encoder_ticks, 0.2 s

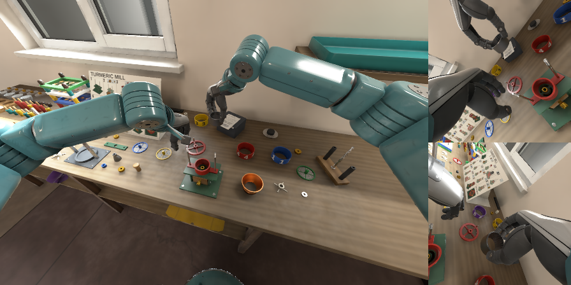R joints 102 20 -80 86 69 -71 39, 589 -10 240, 0 0 -100, 87 49 0, 43, tips 15 17 124, 24 76 125, 6 74 125. L joints 89 36 -74 120 50 -93 58, 503 116 189, 4 16 -99, -96 28 0, 32, tips 15 -23 125, 24 -70 126, 7 -70 125. Torso joints 267. Base. Head 0 45. Camera 166 0 524, 71 0 -71, 0 -100 0
3204,2270,1136,3028,2827,1238,2496,43,15,17,124,24,76,125,6,74,125,3057,2455,1204,3412,2620,988,2708,32,15,-23,125,24,-70,126,7,-70,125,267,0,0,2048,2048,2560

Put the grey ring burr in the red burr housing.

3219,2262,1118,3142,2809,1202,2617,29,16,27,123,23,69,124,6,69,124,3022,2574,1224,3417,2636,1078,2632,28,15,-25,124,23,-67,125,7,-67,124,266,0,0,2048,2049,2560
